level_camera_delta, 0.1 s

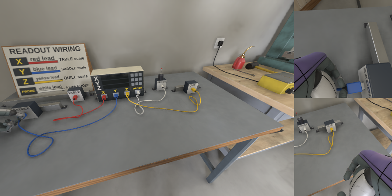R 335 130 175, -59 79 -14, 37 43 83, 15, tips 17 26 107, 17 68 108, 6 44 75, -10 40 66. L -559 355 324, 29 76 58, 73 -57 38, 0, tips 18 -34 107, 19 -52 108, 6 -43 73, -10 -40 66. Base. Camera 383, 0 58 82, 100 0 0

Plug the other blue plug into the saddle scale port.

R500500500t500499500i500501500m500500500r500500500 L499500502t501491496i502508495m500500498r500500498 B500500500
